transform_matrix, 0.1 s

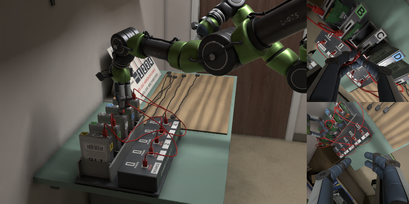R 467 -224 323, 27 28 -92, -52 -76 -38, 31, tips 0 -25 145, 12 24 147, -12 23 147. L 694 -79 190, -7 19 -98, 65 -73 -19, 0, tips 0 4 142, 12 -9 147, -12 1 140. Base. Camera 314 878 690, 25 -87 -43, -96 -26 -2
right matrix: 0.810 -0.521 0.270 0.467 -0.583 -0.763 0.278 -0.224 0.061 -0.382 -0.922 0.323; gripper: 0.031; thumb: 0.000 -0.025 0.145; index: 0.012 0.024 0.147; middle: -0.012 0.023 0.147
left matrix: 0.754 0.654 -0.066 0.694 0.653 -0.733 0.191 -0.079 0.076 -0.187 -0.979 0.190; gripper: 0.000; thumb: 0.000 0.004 0.142; index: 0.012 -0.009 0.147; middle: -0.012 0.001 0.140
base: 0.000 0.000 0.000

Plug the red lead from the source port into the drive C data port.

right matrix: 0.810 -0.521 0.270 0.467 -0.584 -0.763 0.278 -0.225 0.061 -0.383 -0.922 0.322; gripper: 0.032; thumb: 0.000 -0.026 0.145; middle: -0.012 0.024 0.147
left matrix: 0.754 0.654 -0.067 0.694 0.653 -0.733 0.190 -0.079 0.075 -0.187 -0.979 0.186; thumb: 0.000 -0.026 0.119; index: 0.012 0.025 0.126; middle: -0.012 0.014 0.131
